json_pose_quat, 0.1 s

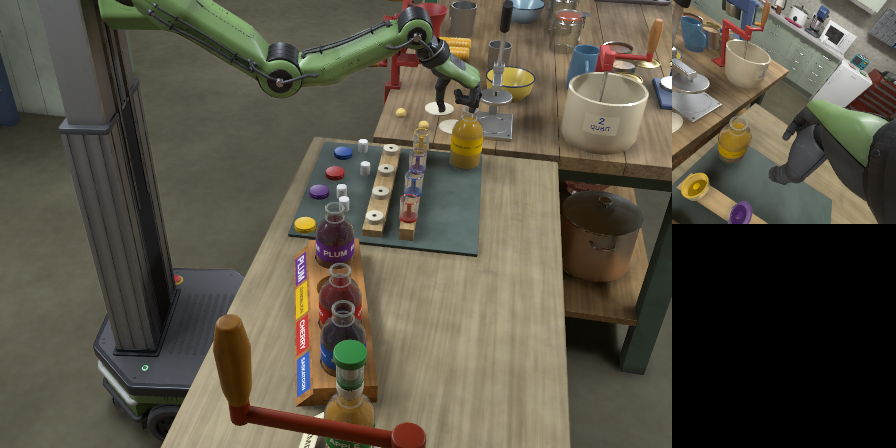R 711 -88 210, 0 13 -99, 100 -2 -1, 32, tips 15 15 125, 15 79 126, 6 44 74, -10 40 66. Base. Camera 526 -1524 941, -5 81 -59, 100 5 -1
{"arm": {"position": [0.711, -0.088, 0.210], "rotation": [0.048, -0.714, -0.697, -0.045], "gripper": 0.032, "thumb": [0.015, 0.015, 0.125], "index": [0.015, 0.079, 0.126], "middle": [0.006, 0.044, 0.074], "ring": [-0.010, 0.040, 0.066]}, "base": [0.000, 0.000, 0.000]}

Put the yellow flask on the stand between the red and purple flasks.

{"arm": {"position": [0.733, -0.040, 0.211], "rotation": [0.051, -0.683, -0.727, -0.049], "thumb": [0.015, 0.014, 0.125]}}
